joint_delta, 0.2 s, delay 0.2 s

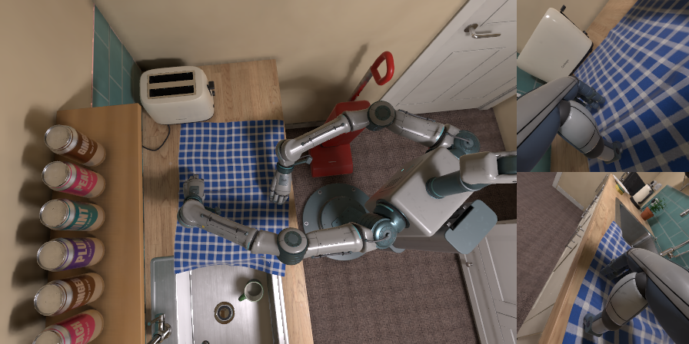R joints 91 -19 82 55 -25 -73 -51, 380 309 189, -1 10 -100, -66 75 8, 70, tips 14 5 122, 21 90 123, 4 90 123, -12 91 119, -28 91 104. L joints 113 61 42 42 -6 -74 -58, 601 555 215, 8 8 -99, -77 64 -1, 70, tips 15 -5 122, 21 -90 123, 4 -90 123, -13 -91 119, -28 -91 104. Torso joints 791. Camera 313 505 1358, 16 -15 -98, -68 -74 0

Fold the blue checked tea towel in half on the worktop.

R489521516537499457486502t504499500i500500500m500499500r499499500l499499500 L500498501496502497501500t500499500i500500499m500499500r500500500l500500500 T498
